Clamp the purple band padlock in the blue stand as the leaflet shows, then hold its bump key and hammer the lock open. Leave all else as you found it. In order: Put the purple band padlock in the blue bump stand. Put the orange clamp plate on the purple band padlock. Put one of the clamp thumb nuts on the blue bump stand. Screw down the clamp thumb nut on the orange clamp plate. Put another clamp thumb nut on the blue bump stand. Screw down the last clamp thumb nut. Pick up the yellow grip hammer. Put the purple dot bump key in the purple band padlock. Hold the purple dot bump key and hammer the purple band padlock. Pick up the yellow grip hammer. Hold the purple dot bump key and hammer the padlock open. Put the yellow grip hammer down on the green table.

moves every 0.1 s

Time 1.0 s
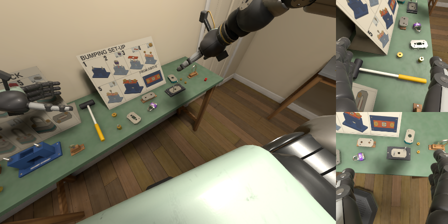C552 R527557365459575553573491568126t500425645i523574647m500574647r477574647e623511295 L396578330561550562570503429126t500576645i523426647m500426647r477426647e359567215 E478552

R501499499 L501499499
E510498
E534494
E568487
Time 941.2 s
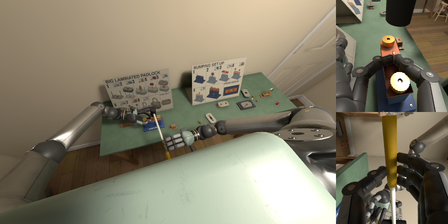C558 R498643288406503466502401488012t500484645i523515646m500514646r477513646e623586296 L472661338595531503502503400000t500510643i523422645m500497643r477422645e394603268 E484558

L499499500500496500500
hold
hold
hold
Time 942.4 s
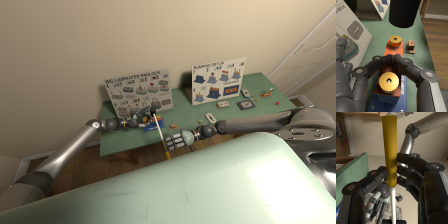C558 R498643289406503466502401488012t500484645i523515646m500514646r477513646e623586296 L472661337590530533533503406000t500509643i523422645m500496644r477422645e388611245 E484558

L500500500500508500500
L500500502500515500500
L500499501500511500500
L500499500
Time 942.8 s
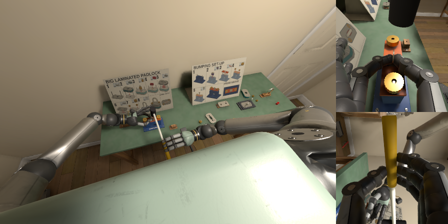C558 R498643289406503466501401488012t500484645i523515646m500514646r477513646e623586296 L472661338593530520520503402000t500510643i523422645m500496644r477422645e389608255 E484558

hold
hold
R496488500504500501500
R492477502507500502500
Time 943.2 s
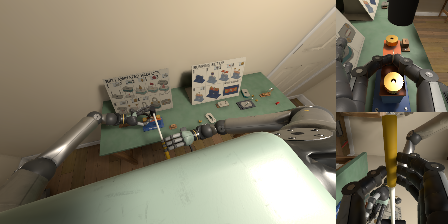C558 R498641289406503466502401486012t500484645i523515646m500514646r477513646e624585296 L472661338593530520519504402000t500510643i523422645m500496644r477422645e389608255 E484558

R494477501507500502500
R498486498505500501500
R497505498499500500500
R494523499493500498500
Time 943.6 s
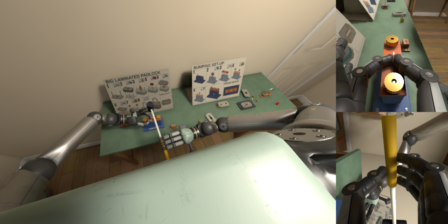C558 R496637289406504466503402481012t500484645i523515645m500514646r477513646e624583297 L472661338593530520519504402000t500510643i523422645m500496644r477422645e389608255 E484558

R495532500490500497500
R498532501490500496500
R503524501492500497500
R506512502496500499500
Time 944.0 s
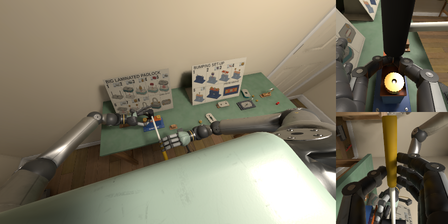C558 R495649290406503466498400496012t500484645i523515645m500514646r477513646e620591297 L472661338593530519519503402000t500510643i523422645m500496644r477422645e389608255 E484558

R508505502499500499500
R507499501i500488496
R502488498504500501500
R496478495507501502500e506489502
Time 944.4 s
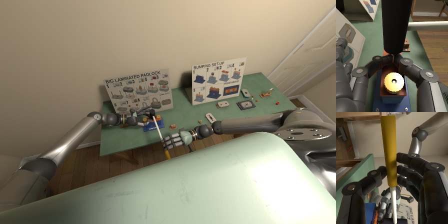C558 R497649291406503466498400495012t500484645i523515646m500514646r477513646e621589296 L472661338593530520519503402000t500510643i523422645m500496644r477422645e389608255 E484558

R496481496507501502500
R498488497
R500495498502500501500
R500498499
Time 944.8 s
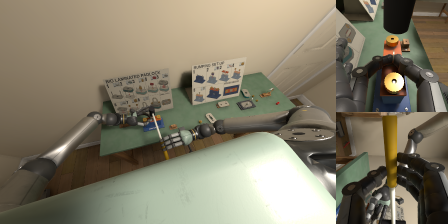C558 R496643290406504467500401489012t500484645i523515646m500514646r477513646e623586297 L472661338593530520519504402000t500510643i523422645m500496644r477422645e389608255 E484558

hold
hold
R498487498505499501500
R497475498510499502500
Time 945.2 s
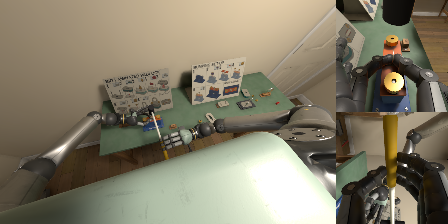C558 R496640290406504466501401484012t500484645i523515646m500514646r477513646e623585297 L472661338593530520519503402000t500510643i523422645m500496644r477422645e389608255 E484558

R498470498511500502500
R498475498509500502500
R496494498502500501500
R494516498495500499500
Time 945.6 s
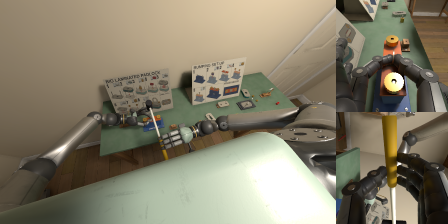C558 R494634289406505467502403477012t500484645i523515646m500514646r477513646e625581297 L472661338593530520519504402000t500510643i523422645m500496644r477422645e389608255 E484558

R496530499491500497500
R499534501489500497500
R503534503489500496500
R506529503491500496500
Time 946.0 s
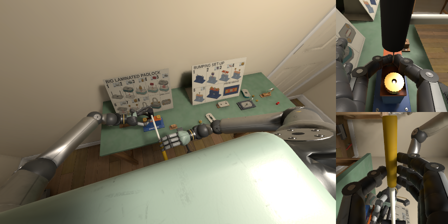C558 R495649290406505466497400493012t500484645i523515646m500514646r477513646e620589298 L472661338593530520519504402000t500510643i523422645m500496644r477422645e389608255 E484558

R507505501499500499500
R507479498507500502500
R502471497510500503500
R496477496508500503500
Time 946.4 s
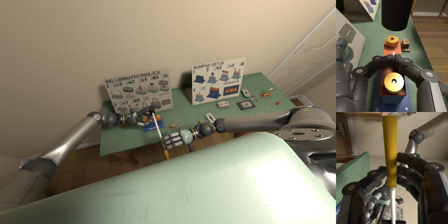C558 R496642290406505466499401486012t500484645i523515646m500514646r477513646e623586297 L472661338593530520519504402000t500510643i523422645m500496644r477422645e389608255 E484558

R496493497502500501500e498498504
R498506499498500500500
R500507500
Ri500486494r500491496
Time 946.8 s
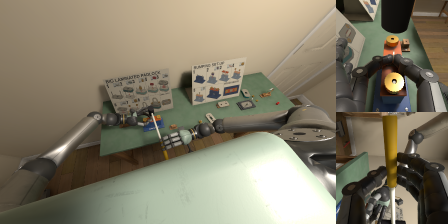C558 R496643290406505466500401487012t500484645i523515646m500514646r477513646e622586297 L472661338593530519519503402000t500510643i523422645m500496644r477422645e389608255 E484558

hold
hold
R501482498506500503500
R502464497512499506500
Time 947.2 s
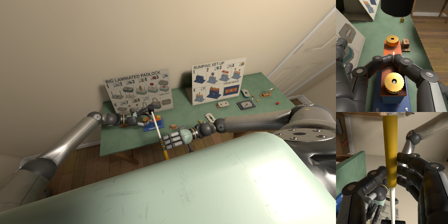C558 R496638290406504466503402482012t500484645i523515646m500514646r477513646e623585297 L472661338593530519519503402000t500510643i523422645m500496644r477422645e389608255 E484558

R501452498516499507500
R499453499515500506500
R496486498505500502500
R494523497493500498500
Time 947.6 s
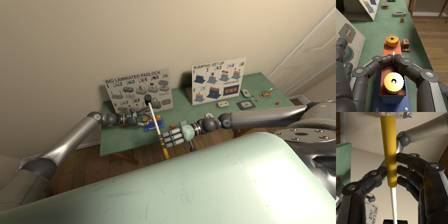C558 R495627290406504466507405470012t500484645i523514646m500514646r477513646e627578296 L472661338593530520519504402000t500510643i523422645m500496644r477422645e389608255 E484558

R496545498485500496500
R499553500483500494500
R503553503483500494500
R506545505485500495500e484520504
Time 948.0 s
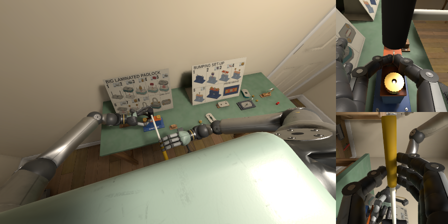C558 R495650290406502465500400495012t500484645i523514646m500514646r477513646e620590297 L472661338593530520519504402000t500510643i523422645m500496644r477422645e389608255 E484558

R508508502497500499500
R507469497511500503500
R502459494514500504500
R496469494511500503500
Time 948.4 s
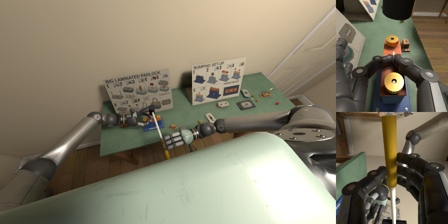C558 R497640290406503465503401484012t500484645i523514646m500514646r477513645e623585297 L472661338593530520519504402000t500510643i523422645m500496644r477422645e389608255 E484558

R496494498502500500500
R498514501495500499500
R499514500
R500504499499500500500
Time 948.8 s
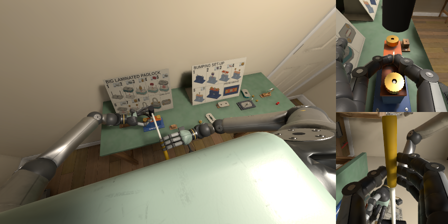C558 R496643290406502465502401488012t500484645i523514646m500514646r477513645e622587297 L472661338593530519519503402000t500510643i523422645m500496644r477422645e389608255 E484558

R500500498
hold
R500495498502500500500
R498475497509501501500
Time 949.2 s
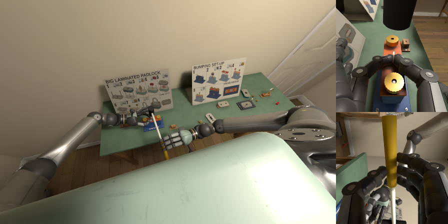C558 R496642289406503466502401486012t500484645i523515646m500514646r477513645e622587297 L472661338593530520519504402000t500510643i523422645m500496644r477422645e389608255 E484558

R496452496517501503500
R493432499523501506500
R491432500523500507500
R495482498506500502500
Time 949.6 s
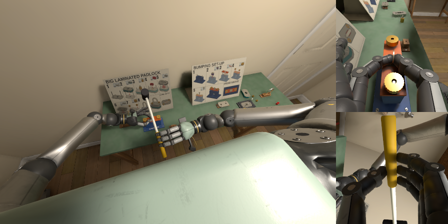C558 R493616290405506468508410458012t500484645i523514646m500514646r477514646e629574296 L472661338593530520519504402000t500510643i523422645m500496644r477422645e389608255 E484558

R501548497485500495500e487524506
R505585501472500492500e476542508
R507593505469500490500e471546506
R508562503480500493500
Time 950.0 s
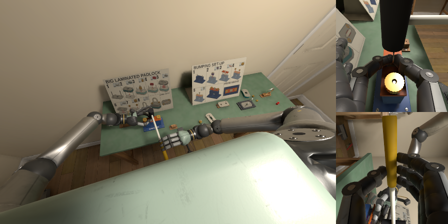C558 R495651290406505466496400496011t500484645i523514645m500514646r477513646e620589298 L472661338593530519519503402000t500510643i523422645m500496644r477422645e389608255 E484558

R506515500496500498500
R501473495509500502500
R497450492516500505500i500489495m500488495r500488496
R497471495510501502500i500486494r500492498
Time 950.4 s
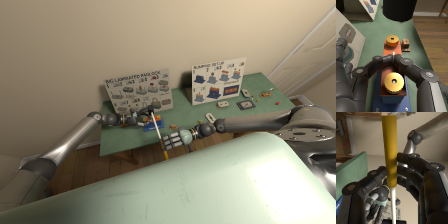C558 R495639289406506467500401483011t500484645i523514645m500514646r477513646e623585297 L472661338593530520519504402000t500510643i523422645m500496644r477422645e389608255 E484558

R498505499499500499500
R499513500496500499500
hold
R500500499
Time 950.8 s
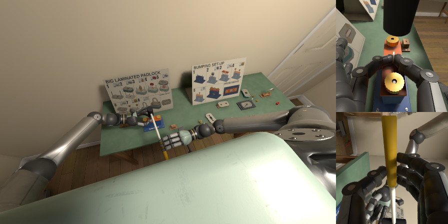C558 R495643289406506467498401487011t500484645i523514645m500514646r477513646e622586297 L472661338593530519519503402000t500510643i523422645m500496644r477422645e389608255 E484558

hold
R500496498502500501500
R500476497508501503500
R499450496516502506500
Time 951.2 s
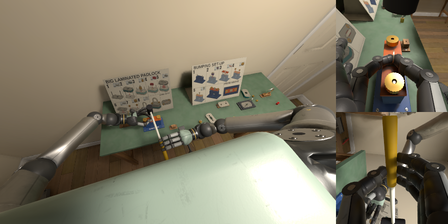C558 R495636289405506468501402480011t500484645i523515645m500514646r477513646e624584296 L472661338593530519519503402000t500510643i523422645m500496644r477422645e389608255 E484558

R494420500526502510500
R490410503530501511500
R494464499513500504500
R501533495490500497500i500487495r500490496e492514506
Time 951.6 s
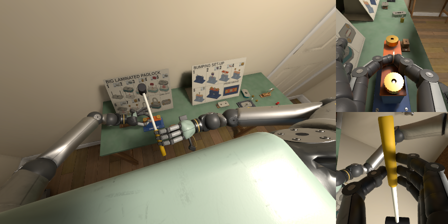C558 R493615290405505471508411456012t500484645i523514645m500514646r477514647e630572295 L472661338593530520519504402000t500510643i523422645m500496644r477422645e389608256 E484558

R505583499473500492500
R506605503465500489500
R507594502469500489500
R507546500485500494500
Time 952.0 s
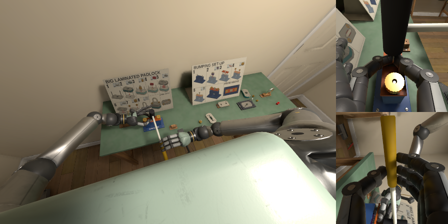C558 R495652290405505468496400498011t500484645i523513645m500514646r477515647e620590297 L472661338593530520519503402000t500510643i523422645m500496644r477422645e389608255 E484558

R505493498503500500500
R499440494520500506500i500491496r500487495
R496438493520500506500
R498489496504500501500i500486494r500492497
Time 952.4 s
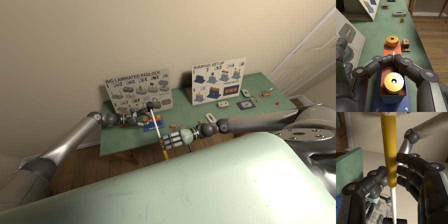C558 R495635289405505469501402479011t500484645i523515645m500514646r477513646e625582296 L472661338593530520519504402000t500510643i523422645m500496644r477422645e389608255 E484558

R500528499491500497500
R500522500
hold
R500500498
